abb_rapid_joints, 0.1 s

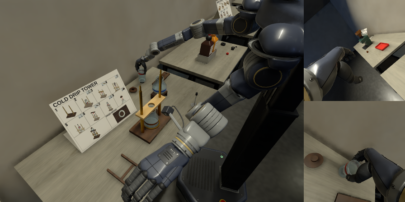R joints 37 68 -107 40 57 -32 48, 669 -370 85, 0 0 -100, 94 -34 0, 50, tips 18 10 125, 22 75 126, 3 76 126, -13 95 122, -28 96 107. L joints -3 29 68 124 -4 -71 -25, 352 555 350, 29 38 -88, -50 -72 -48, 74, tips 15 -2 124, 21 -91 126, 4 -92 125, -12 -92 122, -28 -93 107. Torso joints 676. Base. Camera 279 718 794, 20 -72 -66, -96 -27 0
T_ROB_R: MoveAbsJ [37.5,68.1,-106.8,40.3,57.0,-32.3,48.5], vmax, fine, tool0;
T_ROB_R: g_MoveTo 49.6;
T_ROB_R: Set_thumb [18.3,10.4,125.1];
T_ROB_R: Set_index [21.7,74.5,125.5];
T_ROB_R: Set_middle [3.4,75.6,126.0];
T_ROB_R: Set_ring [-12.5,94.9,121.8];
T_ROB_R: Set_little [-28.0,95.8,106.7];
T_ROB_L: MoveAbsJ [-2.9,29.3,67.6,124.2,-4.3,-71.3,-25.1], vmax, fine, tool0;
T_ROB_L: g_MoveTo 74.2;
T_ROB_L: Set_thumb [15.3,-2.2,124.2];
T_ROB_L: Set_index [21.3,-91.4,125.6];
T_ROB_L: Set_middle [4.2,-91.5,125.1];
T_ROB_L: Set_ring [-12.4,-91.8,121.8];
T_ROB_L: Set_little [-27.9,-93.3,107.4];
Set_torso [676.5];
Set_base [0.0,0.0,0.0];

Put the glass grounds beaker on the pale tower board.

T_ROB_R: MoveAbsJ [39.0,69.6,-106.5,43.5,56.5,-34.2,49.2], vmax, fine, tool0;
T_ROB_R: g_MoveTo 34.9;
T_ROB_R: Set_thumb [18.5,26.4,123.7];
T_ROB_R: Set_index [21.3,63.1,123.5];
T_ROB_R: Set_middle [3.6,68.9,124.9];
T_ROB_R: Set_ring [-12.5,94.8,121.8];
T_ROB_R: Set_little [-28.0,96.4,106.5];
T_ROB_L: MoveAbsJ [-2.8,29.3,67.6,124.2,-4.2,-71.4,-25.1], vmax, fine, tool0;
T_ROB_L: g_MoveTo 74.1;
T_ROB_L: Set_thumb [15.4,-2.4,124.2];
T_ROB_L: Set_index [21.3,-91.8,125.2];
T_ROB_L: Set_ring [-12.5,-92.0,121.8];
T_ROB_L: Set_little [-27.9,-94.0,107.1];
Set_base [-0.1,0.1,0.0];
